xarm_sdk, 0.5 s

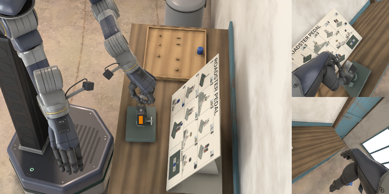R 341 -500 312, 0 0 -100, 58 -82 0, 96, tips 15 -12 123, 21 106 124, 4 106 125, -13 107 122, -28 104 102. L 456 -150 148, -1 -7 -100, -97 25 0, 4, tips 19 -33 107, 18 -58 108, 7 -45 63, -10 -42 56, -22 -42 51. Base. Camera 715 -1167 1524, -14 60 -79, 97 25 1
right.set_servo_cartesian([340.8, -500.0, 312.1, -179.8, 0.1, 35.1])
right.set_gripper_position(850)
right.move_thumb(15.0, -12.0, 123.1)
right.move_index(21.1, 105.6, 124.2)
right.move_middle(4.0, 106.2, 125.3)
right.move_ring(-12.5, 106.7, 121.6)
right.move_little(-28.1, 104.4, 102.2)
left.set_servo_cartesian([456.2, -150.3, 148.3, -179.7, -4.1, -104.3])
left.set_gripper_position(32)
left.move_thumb(19.3, -33.1, 106.7)
left.move_index(18.2, -58.4, 108.3)
left.move_middle(6.6, -45.0, 62.8)
left.move_ring(-9.7, -41.5, 56.5)
left.move_little(-21.8, -41.9, 51.2)
base.move(0.0, 0.0, 0.0)

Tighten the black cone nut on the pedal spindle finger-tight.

right.set_servo_cartesian([341.2, -500.4, 311.9, -179.8, 0.1, 35.1])
left.set_servo_cartesian([457.0, -151.4, 146.8, -180.0, -4.0, -120.4])
left.set_gripper_position(0)
left.move_thumb(20.2, -55.1, 92.7)
left.move_index(23.3, -37.7, 93.3)
left.move_middle(6.6, -45.0, 62.6)
left.move_ring(-9.8, -42.5, 56.0)
left.move_little(-21.4, -41.6, 51.6)
base.move(0.0, 0.1, 0.0)
